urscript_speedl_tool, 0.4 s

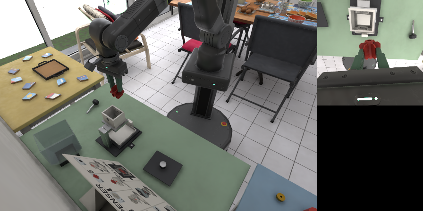R -177 475 590, 0 100 1, -86 0 51, 28. Camera 724, -1 70 71, 100 1 0

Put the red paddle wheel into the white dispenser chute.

speedl(in_tool([0.136, -0.038, 0.026, 0.00, 0.01, 0.31]), a=5)
rq_move(255)
